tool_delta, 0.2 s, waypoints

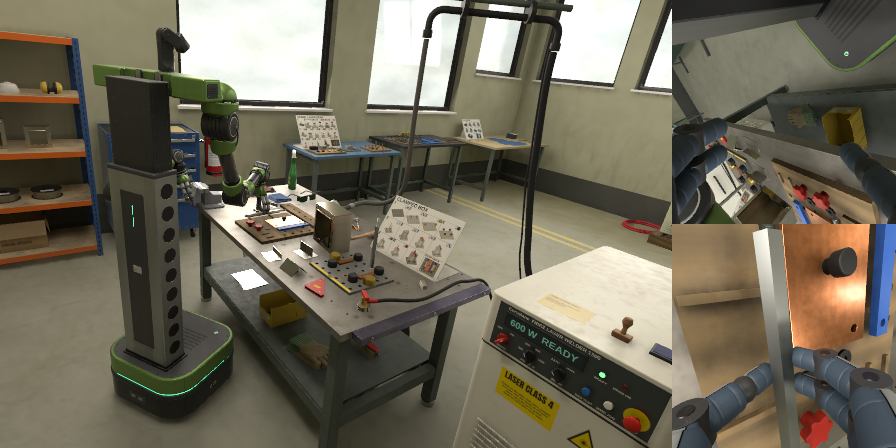R -318 800 2140, 30 87 -39, 53 -49 -69, 10, tips 0 -15 144, 12 12 146, -12 12 147. L -661 714 1972, 47 69 -55, -4 64 76, 89, tips 0 54 145, 12 -53 147, -12 -53 147. Base. Camera 1617, 4 36 93, 100 -10 0

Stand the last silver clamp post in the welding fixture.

R503562466516502499490t500528484i500474487m500474487 L500500500500500500499t500500500i500500500m500500500 B500500500
